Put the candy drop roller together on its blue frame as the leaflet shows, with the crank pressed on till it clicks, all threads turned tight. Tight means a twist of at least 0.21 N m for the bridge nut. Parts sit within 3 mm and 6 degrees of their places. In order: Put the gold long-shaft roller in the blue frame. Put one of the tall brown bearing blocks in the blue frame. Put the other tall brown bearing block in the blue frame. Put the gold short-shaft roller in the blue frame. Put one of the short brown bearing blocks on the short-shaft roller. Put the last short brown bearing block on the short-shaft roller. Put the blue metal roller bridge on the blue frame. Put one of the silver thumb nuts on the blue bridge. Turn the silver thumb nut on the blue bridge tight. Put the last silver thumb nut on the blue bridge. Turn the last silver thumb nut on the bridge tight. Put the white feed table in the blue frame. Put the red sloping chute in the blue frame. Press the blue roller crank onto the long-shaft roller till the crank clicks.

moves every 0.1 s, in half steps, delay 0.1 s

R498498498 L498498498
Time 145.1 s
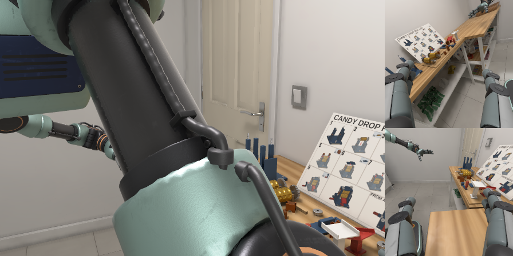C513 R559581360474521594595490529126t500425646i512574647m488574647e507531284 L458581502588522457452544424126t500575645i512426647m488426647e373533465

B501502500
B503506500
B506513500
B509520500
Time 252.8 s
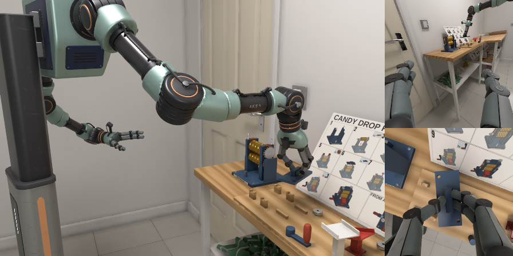C513 R576584491523594526574500433008t500487644i512512646m488512646e490524443 L426598616591502458458519411126t500575645i512426647m488426647e338545591

R479468563502478500500
R484476547502484500500
R489484524500492500500
Rt500525486i500478489m500479489
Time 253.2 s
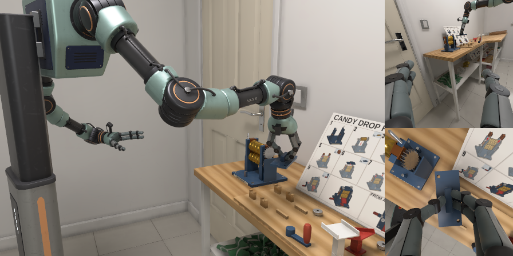C513 R572579504519594529584500445008t500487644i512512646m488512646e491527449 L426598616591502458458519411126t500575645i512426647m488426647e338545591

hold
R498496498502500500500
hold
hold
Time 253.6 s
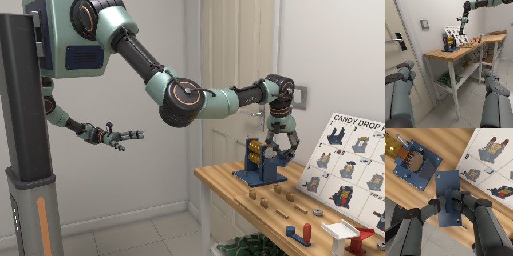C513 R572578506518594530585500447008t500487644i512512646m488512646e491527450 L426598616591502458458519411126t500575645i512426647m488426647e338545590

R496494498
hold
B499497502
B496489508
B491478517
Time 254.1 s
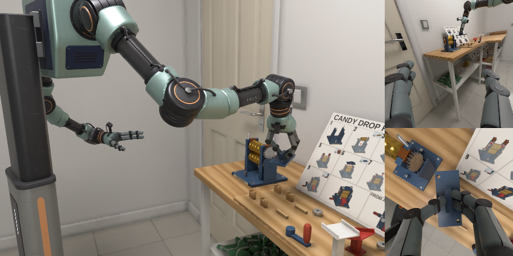C513 R572578506518594530585500448008t500487644i512512646m488512646e491527450 L426598615591502458459519411126t500575645i512426647m488426647e338545590

R500496492500500500500 B487467525
B484457533
R502498488 B481450538
B479444542
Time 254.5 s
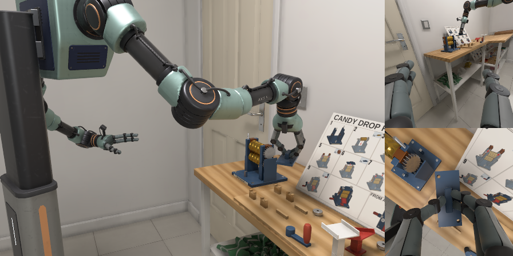C513 R577578506516594531589500455008t500487644i512512646m488512646e500527443 L422598602594502466466519408126t500575645i512426647m488426647e337545573

B478440545
B478439547
B479441545
B481446541
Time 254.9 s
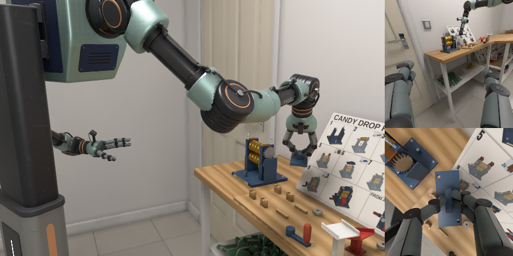C513 R586578505511594533595500468008t500487644i512512646m488512646e518527434 L420598580598502479479519404126t500575645i512426647m488426647e339545540

B483453536
B485461531
B489472522
B493483514
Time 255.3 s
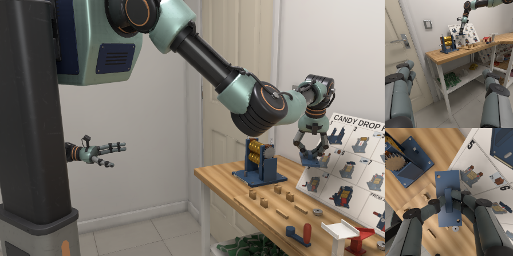C513 R593578506508594534597500477008t500487644i512512646m488512646e534527428 L420597564599502489489520403126t500575645i512426647m488426647e345545513

hold
hold
hold
hold
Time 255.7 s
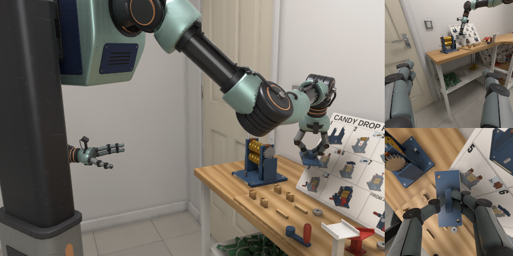C513 R594578507507594534598500479008t500487644i512512646m488512646e537527427 L420598561600502491491519402126t500575645i512426647m488426647e346545507

hold
R500492494
R496476498
R492458506500496500500
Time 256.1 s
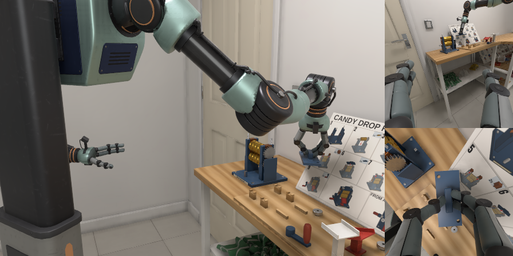C513 R594578507507594534598500479008t500487644i512512646m488512646e537527427 L420598560600502491491519402126t500575645i512426647m488426647e346545507

R481448523500490500500t500524487i500477489m500478489
R468446539500486500500
R456454556500478500500
R449466566500472500500
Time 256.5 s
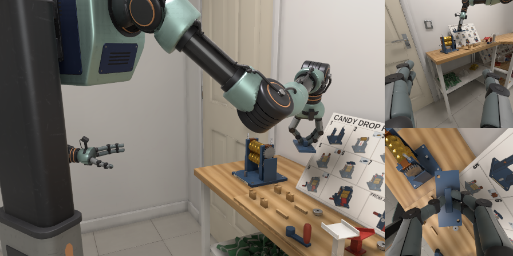C513 R590569511505594534599500485008t500487644i512511646m488512646e538526430 L420598561600502491491519402126t500575645i512426647m488426647e346545507

R443474574500470500500
R443478576500470500500
R441478578500468500500
R441478576500468500500
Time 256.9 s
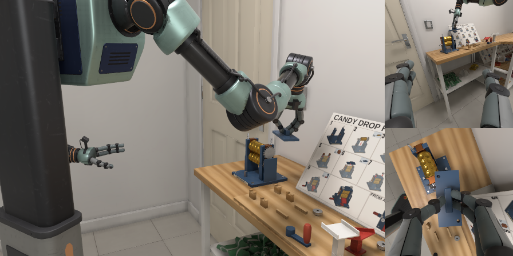C513 R579564527497594534600500507008t500487644i512511646m488512646e534530446 L420598561600502491491519402126t500575645i512426647m488426647e346545507

R443480572500470500500
R447486570502472500500
R454500560502476500500 L498498498
R466516541500482500500
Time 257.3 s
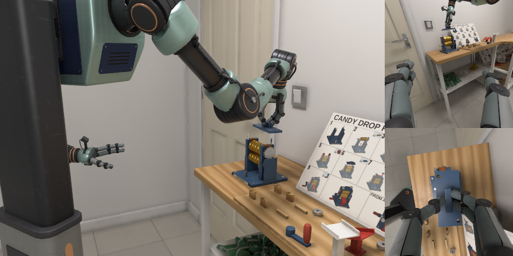C513 R566561544489594533595500530008t500487644i512511646m488512646e527530464 L420598561600502491491519402126t500575645i512426647m488426647e346545507

R479524523500488500500
R490524508
R498514498
hold
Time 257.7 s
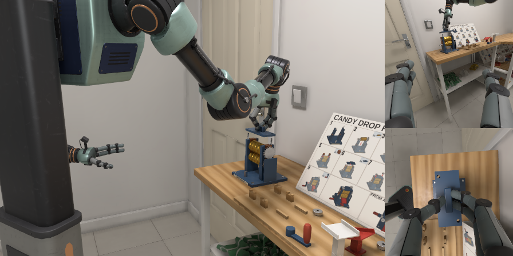C513 R561567551486594531592500539008t500487644i512511646m488512646e523530470 L420598561600502491491519402126t500575645i512426647m488426647e346545507

hold
hold
hold
R498496500502500498500
R498496500502502496500
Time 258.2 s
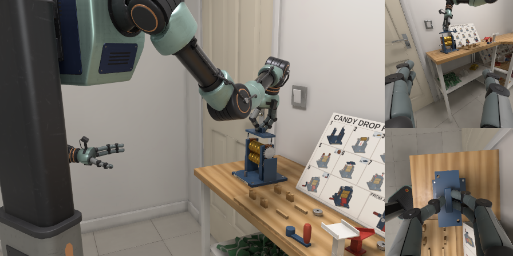C513 R561567550486594532592500539008t500487644i512511646m488512646e523531469 L420598561600502491491519402126t500575645i512426647m488426647e346545507

R496496498502502496500
R496496498502502496500
R496500498
R498504498
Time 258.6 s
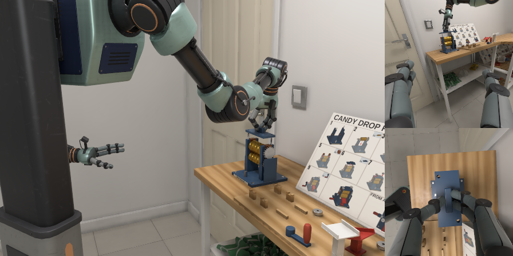C513 R561567551489594533593497538008t500487644i512511646m488512646e522532469 L420598561600502491491519402126t500575645i512426647m488426647e346545507

R500506498t500523488i500478489m500478488
R500506498
R498506496
R498504496
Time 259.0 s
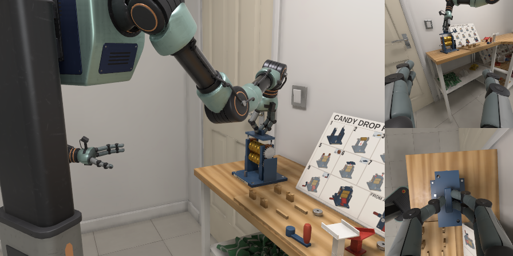C513 R561570551490594533593497537008t500487644i512511646m488512646e521532469 L420598561600502491491519402126t500575645i512426647m488426647e346545507

R498504498
R498504498
R500506498
R500506498
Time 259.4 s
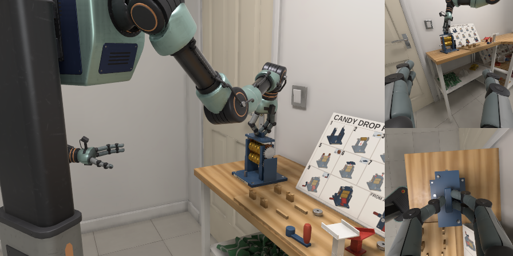C513 R561572551490594533593497537008t500487644i512511646m488511646e521533468 L420598561600502491491519402126t500575645i512426647m488426647e346545507

R498504498
R498504496
R498506496
R498506496
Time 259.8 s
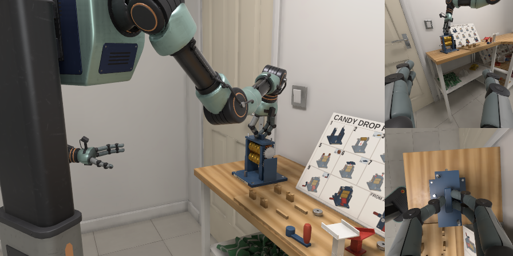C513 R561574551490594533593497537008t500487644i512511646m488511646e520533468 L420598561600502491491519402126t500575645i512426647m488426647e346545507

hold
hold
hold
R500496498
hold
